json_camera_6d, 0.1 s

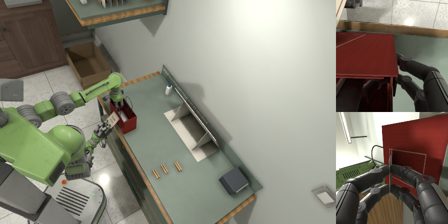R -379 78 1404, 66 -69 -31, 50 8 86, 0, tips 18 -8 146, 18 3 146, -18 2 146, -18 -9 146. L -342 -42 1468, -15 57 81, -58 -72 39, 0, tips 19 6 146, 18 -6 146, -18 -7 146, -18 6 146. Base. Camera 2108, 15 -57 -81
{"right": {"position": [-0.379, 0.078, 1.404], "rotation": [0.569, 0.720, -0.397, 0.496, 0.084, 0.864], "gripper": 0.000, "thumb": [0.018, -0.008, 0.146], "index": [0.018, 0.003, 0.146], "middle": [-0.018, 0.002, 0.146], "ring": [-0.018, -0.009, 0.146]}, "left": {"position": [-0.342, -0.042, 1.468], "rotation": [-0.803, 0.409, -0.434, -0.577, -0.716, 0.393], "gripper": 0.000, "thumb": [0.019, 0.006, 0.146], "index": [0.018, -0.006, 0.146], "middle": [-0.018, -0.007, 0.146], "ring": [-0.018, 0.006, 0.146]}, "base": [0.000, 0.000, 0.000]}

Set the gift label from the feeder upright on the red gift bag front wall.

{"right": {"position": [-0.368, 0.076, 1.416], "rotation": [0.569, 0.722, -0.394, 0.486, 0.091, 0.869], "gripper": 0.000, "thumb": [0.018, 0.001, 0.141], "index": [0.018, -0.009, 0.140], "middle": [-0.018, -0.010, 0.140], "ring": [-0.018, 0.003, 0.140]}, "left": {"position": [-0.343, -0.041, 1.470], "rotation": [-0.802, 0.408, -0.436, -0.577, -0.716, 0.392], "gripper": 0.000, "thumb": [0.019, -0.015, 0.133], "index": [0.018, 0.026, 0.125], "middle": [-0.018, 0.024, 0.126], "ring": [-0.018, -0.025, 0.126]}, "base": [0.000, 0.000, 0.000]}
